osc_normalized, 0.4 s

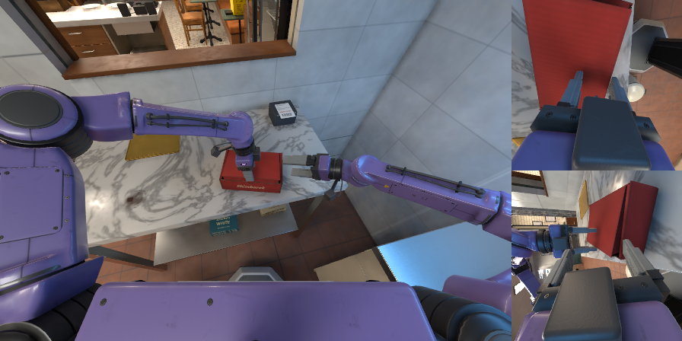R 464 -122 145, 34 87 -36, 16 -43 -89, 93. L 474 19 102, 0 -13 -99, -100 7 -1, 50. Base. Head 0 55. Camera 122 -1 612, 57 0 -82, 0 -100 0

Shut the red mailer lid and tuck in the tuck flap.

[-0.014, -0.151, 0.029, 0.000, 0.000, 0.000, -0.98, -0.001, -0.002, -0.056, 0.001, 0.088, -0.010, -0.07, 0.000, 0.000, 0.000, 0.000, 0.000]
